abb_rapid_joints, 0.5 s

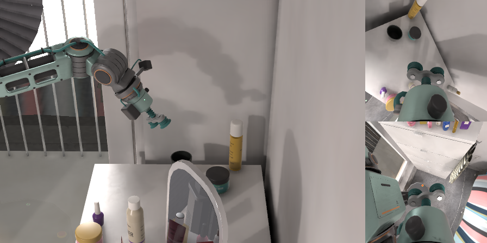R joints 144 40 93 110 63 -51 113, 377 -78 239, 9 56 -82, 99 -17 -1, 40. L joints 160 10 -70 73 -43 -44 -111, 452 686 267, 45 39 -80, 88 -9 46, 40. Torso joints 827. Camera 1395 -118 1091, -61 57 -55, 69 73 -1
T_ROB_R: MoveAbsJ [144.0,39.8,93.4,110.0,62.5,-51.2,112.8], vmax, fine, tool0;
T_ROB_R: g_MoveTo 40.0;
T_ROB_L: MoveAbsJ [159.7,10.3,-70.0,73.1,-43.2,-44.0,-110.8], vmax, fine, tool0;
T_ROB_L: g_MoveTo 40.0;
Set_torso [827.2];

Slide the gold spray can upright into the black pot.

T_ROB_R: MoveAbsJ [144.0,39.7,93.4,109.9,62.5,-51.3,112.8], vmax, fine, tool0;
T_ROB_L: MoveAbsJ [157.1,18.1,-65.1,67.6,-24.2,-40.4,-80.5], vmax, fine, tool0;
